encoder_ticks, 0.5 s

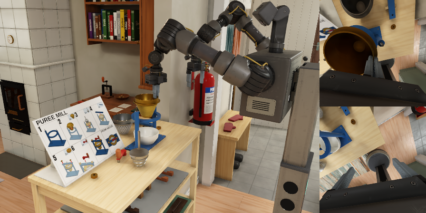R joints 136 2 -123 107 -48 36 -155, 460 -68 316, 0 0 -100, -18 -98 0, 110. L joints 117 12 -122 81 -67 31 135, 595 129 264, 0 0 -100, -39 -92 0, 3. Torso joints 810. Base. Camera -200 1318 680, 52 -80 -32, -84 -55 1
3595,2074,644,3266,1499,2453,279,110,3384,2180,656,2971,1286,2399,3588,3,810,0,0,2048

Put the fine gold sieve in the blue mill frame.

3596,2074,645,3266,1499,2454,279,110,3323,2179,634,2979,1336,2340,3609,0,810,0,0,2048
